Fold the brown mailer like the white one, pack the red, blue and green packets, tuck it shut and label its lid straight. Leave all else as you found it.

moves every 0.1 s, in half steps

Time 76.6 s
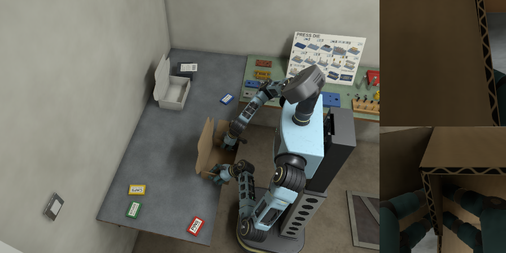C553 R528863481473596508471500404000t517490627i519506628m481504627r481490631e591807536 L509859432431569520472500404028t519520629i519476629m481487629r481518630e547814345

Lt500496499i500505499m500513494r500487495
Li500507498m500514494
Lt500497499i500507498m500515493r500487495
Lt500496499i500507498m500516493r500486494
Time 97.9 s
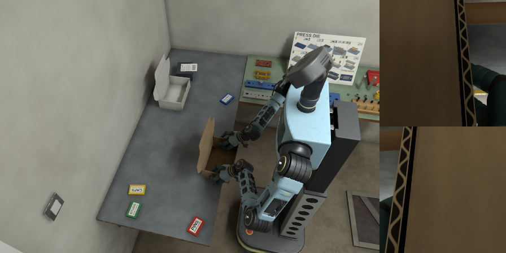C553 R524859485431569521471500404021t519483629i519520629m481511631r481483629e610797527 L510862433434573519472500404004t519512628i519492626m481492629r481512629e550798350

R501500506491492504500t500509497i500482493m500474486r500519492
R503500507488488504500i500481493m500473485r500520491
R503500507486486503500t500510496i500481492m500472484r500521490 Lm500525484
R503500507486484503500t500510496i500479491m500471483r500522490
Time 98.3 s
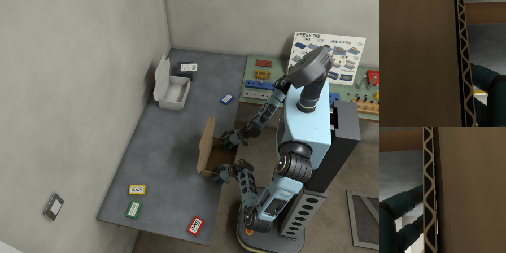C553 R524859485428569511477492403019t519484628i519519630m481511631r481484629e612794530 L510862433434573519472500404004t519512628i519492626m481492629r481512629e550798350

R501498506485484505500t500511496i500478490m500470482r500522489
R501498506486486503500t500511496i500477490m500468481r500523489
R502498504487488502500i500478489m500468479r500523488
R503500502492492502500t500511495i500481490m500468478r500523488
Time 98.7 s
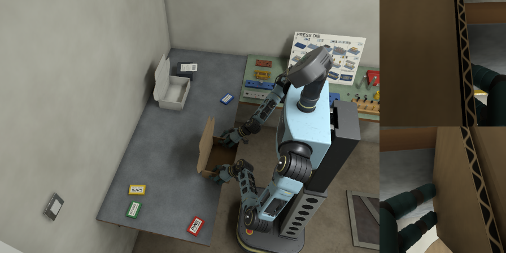C553 R524859486426568501485485402005t519487627i519508626m481507630r481488627e613790535 L510862432434573519472500404004t519512628i519492626m481492629r481512629e550798350

Ri500488494m500469479r500523488 Lt500490495
R503500499501502498500t500511495m500468477r500523487
R501498498506506499500i500488494m500467476r500524486
R500498496509510496500t500512495i500487493m500466475r500525486
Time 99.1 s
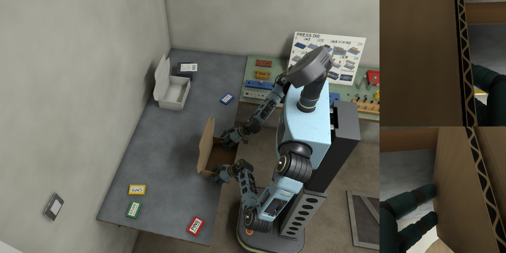C553 R524859486427568502484486402004t519488627i519509626m481507630r481488627e613790535 L510862432434573519472500404004t519512628i519492626m481492629r481512629e550798349

R500498496512514496500i500486493m500466474r500526485
R500498496512516496500t500513494i500485492m500465472r500527484
R500498496515516495500i500484491m500464471r500528483
R500500496515516495500t500514493m500463470r500529482
